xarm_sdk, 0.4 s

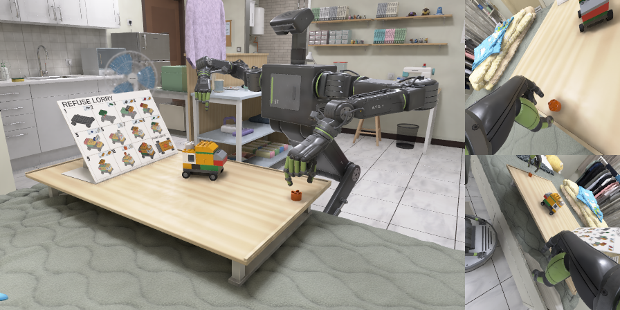R 237 -359 280, -1 0 -100, 64 77 -1, 27, tips 15 18 124, 15 76 125, 7 43 74, -10 40 66, -21 39 60. L 457 371 174, -1 1 -100, -92 39 1, 31, tips 15 -15 124, 15 -78 126, 6 -44 75, -10 -40 66, -22 -39 59. Base. Camera 1209 924 529, -63 -72 -29, -75 66 0
right.set_servo_cartesian([236.9, -358.9, 280.5, -179.6, -0.1, 140.1])
right.set_gripper_position(238)
right.move_thumb(15.0, 17.7, 123.8)
right.move_index(14.7, 76.1, 125.3)
right.move_middle(6.6, 43.1, 74.0)
right.move_ring(-9.8, 40.4, 65.8)
right.move_little(-21.4, 38.9, 59.8)
left.set_servo_cartesian([457.0, 371.0, 174.1, 179.4, 0.5, -113.2])
left.set_gripper_position(273)
left.move_thumb(14.9, -15.0, 124.4)
left.move_index(15.1, -78.0, 125.6)
left.move_middle(6.4, -43.7, 74.6)
left.move_ring(-9.9, -40.2, 66.0)
left.move_little(-21.7, -39.4, 59.2)
base.move(0.0, 0.0, 0.0)

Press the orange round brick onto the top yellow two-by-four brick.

right.set_servo_cartesian([236.7, -358.9, 280.6, -179.6, 0.0, 140.1])
right.set_gripper_position(239)
right.move_thumb(14.3, 17.3, 123.8)
right.move_index(14.8, 76.6, 125.5)
right.move_middle(6.6, 43.0, 73.5)
right.move_ring(-9.9, 40.6, 65.4)
right.move_little(-21.2, 38.9, 59.8)
left.set_servo_cartesian([460.0, 364.7, 150.0, 179.3, 0.0, -113.2])
left.set_gripper_position(270)
left.move_middle(6.4, -43.6, 74.6)
left.move_ring(-9.9, -40.2, 66.1)
left.move_little(-21.2, -39.2, 58.3)
